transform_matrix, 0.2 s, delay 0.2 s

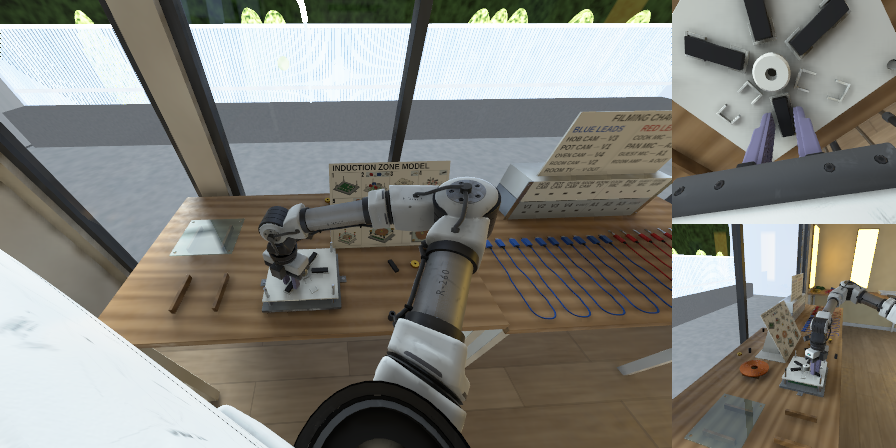R 513 309 69, 0 -1 -100, -2 -100 1, 24. Base. Camera 245 36 629, 66 32 -68, 44 -90 0
matrix: 1.000 -0.019 -0.004 0.513 -0.019 -1.000 -0.009 0.309 -0.003 0.009 -1.000 0.069; gripper: 0.024
base: 0.000 0.000 0.000

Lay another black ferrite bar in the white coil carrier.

matrix: 1.000 -0.008 -0.004 0.516 -0.008 -1.000 -0.008 0.305 -0.004 0.008 -1.000 0.085; gripper: 0.033
